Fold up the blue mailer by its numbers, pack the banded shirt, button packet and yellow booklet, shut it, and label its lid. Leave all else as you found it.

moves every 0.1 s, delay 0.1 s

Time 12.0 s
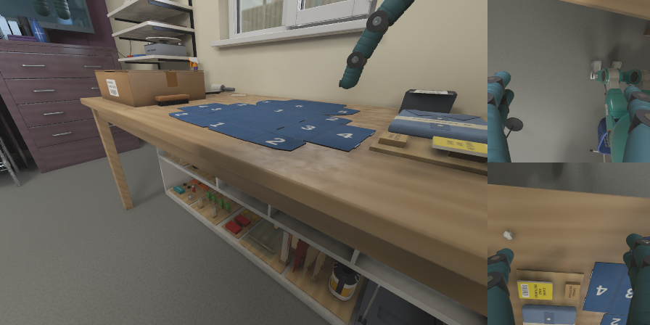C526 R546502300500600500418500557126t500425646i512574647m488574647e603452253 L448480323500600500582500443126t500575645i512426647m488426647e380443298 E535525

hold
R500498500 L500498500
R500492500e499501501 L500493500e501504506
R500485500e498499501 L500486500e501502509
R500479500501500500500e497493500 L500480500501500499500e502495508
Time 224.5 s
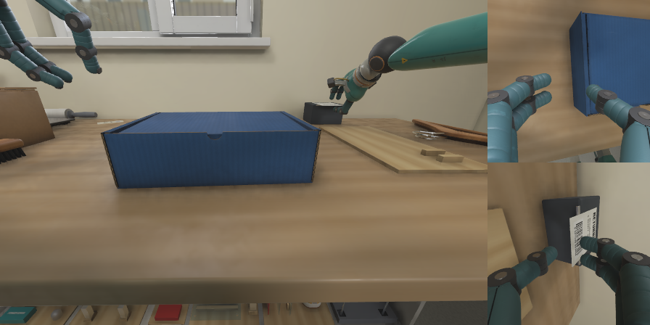C522 R578516423499548588499412548026t500478646i512521646m488521647e591481300 L436495328525589538597475496040t500529645i512472646m488472646e366468261 E500522

R500501511t500505500i500496500m500495500
R500500505
Rt500505500i500495500m500495500
Rt500505500i500495500m500495500
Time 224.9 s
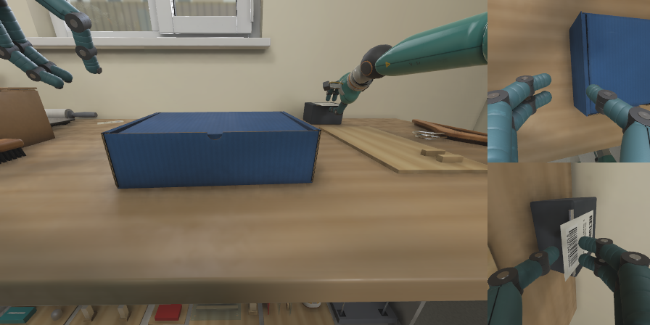C522 R578517427499547588500412547018t500482646i512518646m488517647e586481302 L436495328525589538597475496040t500529645i512472646m488472646e366468261 E500522

Rt500505500i500495500m500495500
Rt500505500i500495500m500495500
Rt500505500i500495500m500495500
Rt500505500i500495500m500495500
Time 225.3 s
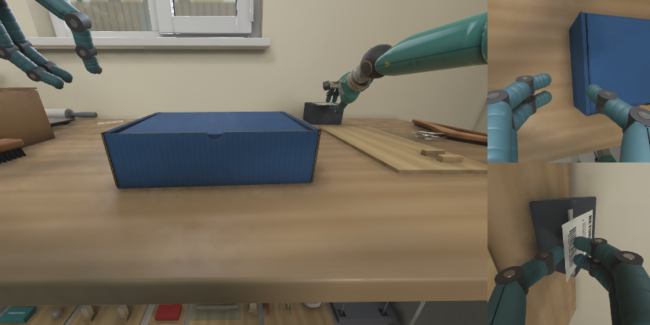C522 R578517427499547588500412547007t500488646i512512647m488512647e586481302 L436495328525589538597475496040t500529645i512472646m488472646e366468261 E500522

Rt500505500i500495500m500495500
Rt500505500i500495500m500494500
Rt500501500i500499500m500499500
Rt500504498i500497499m500496498
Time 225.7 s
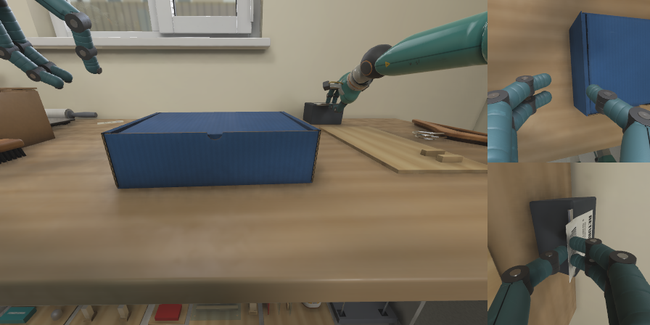C522 R578516427499547588500412547000t500492646i512508647m488508648e587481302 L436495328525589538597475496040t500529645i512472646m488472646e366468261 E500522

Rt500508495i500495497m500494496
Rt500510494i500493496m500492496
Rt500510495
R500498499i500493497m500492497
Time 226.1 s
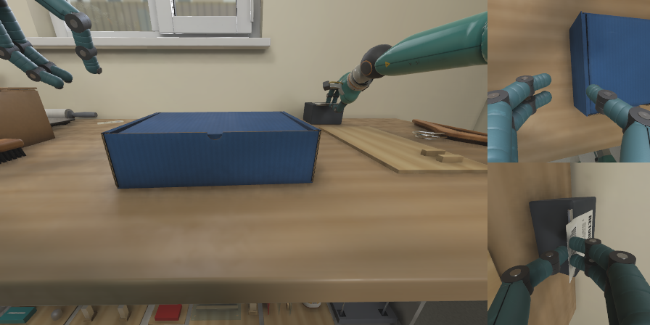C522 R578516428499547588500412547000t500493645i512508646m488508647e586481302 L436495328525589538597475496040t500529645i512472646m488472646e366468261 E500522

R500493498
R500485497
R500476495t500508497m500492497
R500468492i500492497
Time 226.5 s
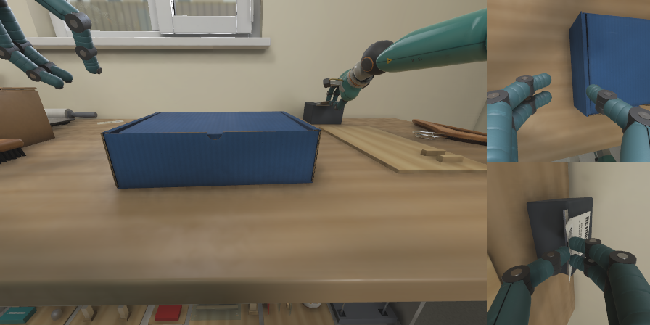C522 R578512427500547588500412547000t500495644i512507646m488506646e590478301 L436495328525589538597475496040t500529645i512472646m488472646e366468261 E500522

R497463486t500505498i500493498m500494498
R489465477499500500500t500504498i500494498m500495498
R475475468498499500500
R463485462497499500500t500505498
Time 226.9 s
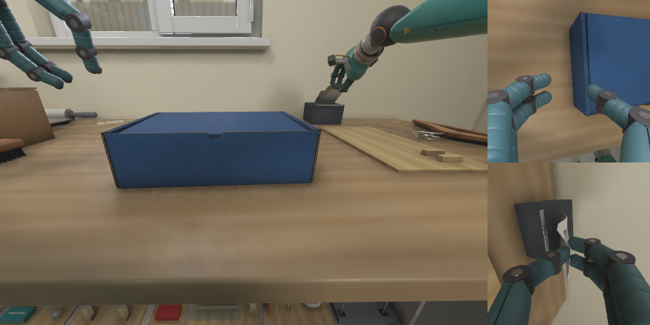C522 R575497419500548588500412548000t500494645i512507646m488506647e600472296 L436495328525589538597475496040t500529645i512472646m488472646e366468261 E500522

R457491459496499500500t500506497i500494497m500494497
R454492457496499500500t500507497i500493497
R453493457496499500500
R452492457496499500500m500494497
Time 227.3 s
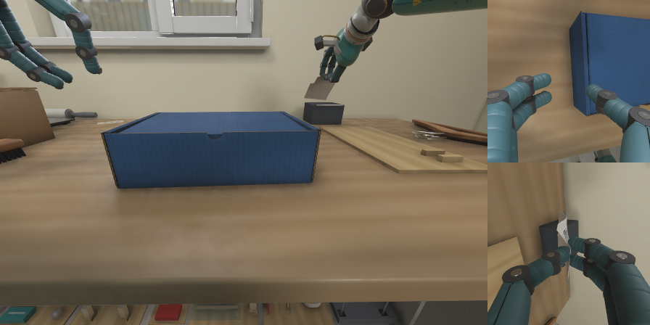C522 R556493400499552585499415552000t500494645i512507646m488506646e604470294 L436495328525589538597475496040t500529645i512472646m488472646e366468261 E500522

R452493458496498500500
R451493457496498500500
R452493457496499500500
R452493457496499500500e478500513
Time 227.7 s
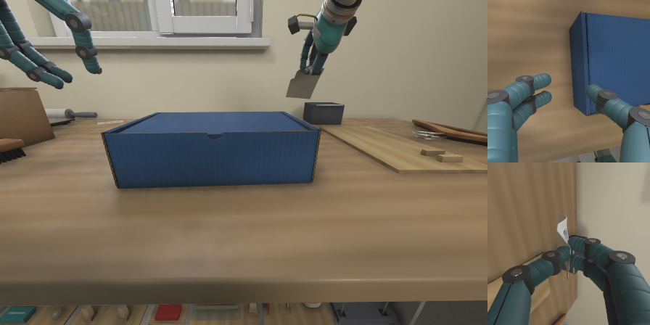C522 R535489381497556583497417556000t500494645i512507646m488506646e600469297 L436495328525589538597475496040t500529645i512472646m488472646e366468261 E500522

R453494458496499500500
R455495459496499500500
R456497460496499500500t500506498m500495498
R458499462496499500500t500504498i500494497m500496498
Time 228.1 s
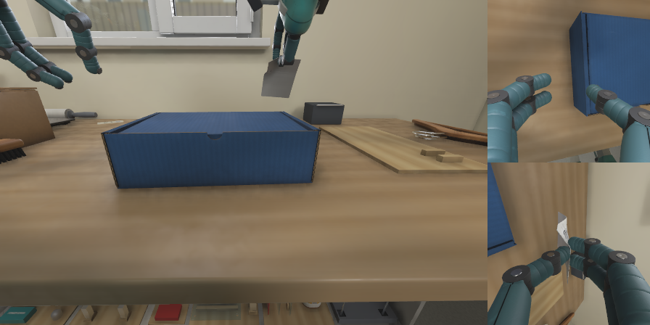C522 R515487363496561579497421561000t500494645i512507646m488506646e587468303 L436495328525589538597475496040t500529645i512472646m488472646e366468261 E500522

R460501464497500500500e463492512
R461503465497500499500e466481510
R463504466496500499500t500505498i500495498e466470507
R468504470497500500500e470468503
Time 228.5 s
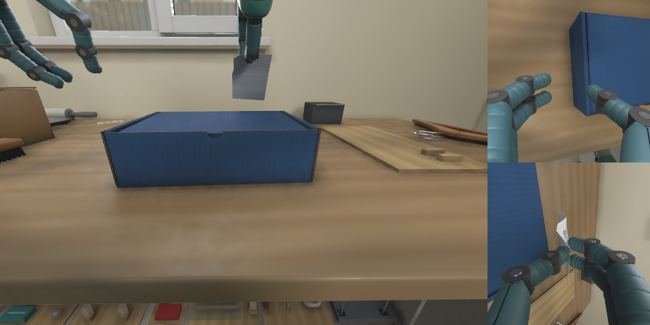C522 R498487347496564576496424564000t500494645i512507646m488506646e572460308 L436495328525589538597475496040t500529645i512472646m488472646e366467262 E500522

R477503478498500500500e476474500
R486502487e487485500
Re495494500
hold
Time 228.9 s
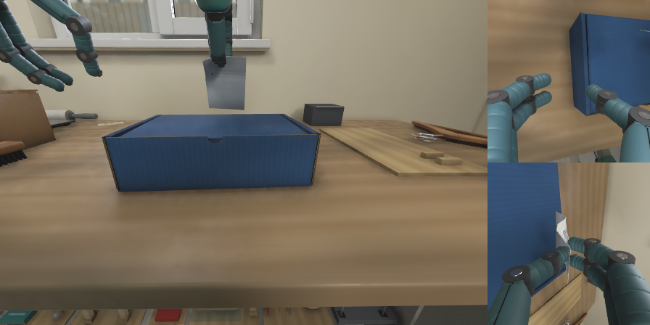C522 R489490338496566575496425566000t500494645i512507646m488506646e565453308 L436496328525589538597475496040t500529645i512472646m488472646e366468261 E500522

R500498501
R500500500499500500500
hold
hold
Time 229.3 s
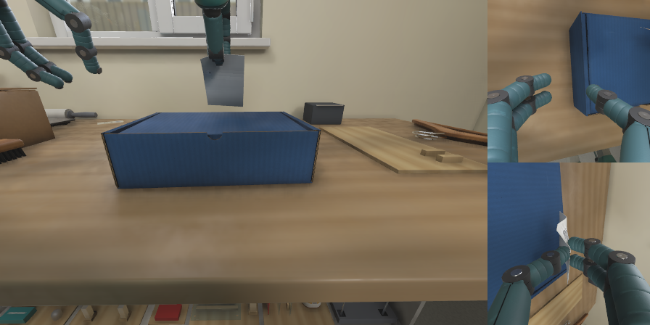C522 R489489338496567574496426567000t500494645i512507646m488506646e565453308 L436495328525589538597475496040t500529645i512472646m488472646e366468261 E500522

R497506499
R494514497
R493523493499501500500
R494529490496501500500t500503499i500496498m500497499
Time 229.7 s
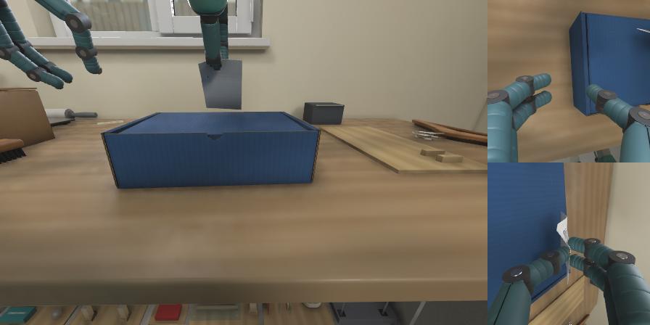C522 R487493337496567574496426567000t500494645i512507646m488506646e562456308 L436495328525589538597475496040t500529645i512472646m488472646e366468261 E500522

R496529489488501500500t500501500i500499500m500499500
R499526491479501499500t500499500i500501500m500501500
R500517500468500498500t500498500i500502500m500502500
R499511510460500498500t500501500i500499500m500500499
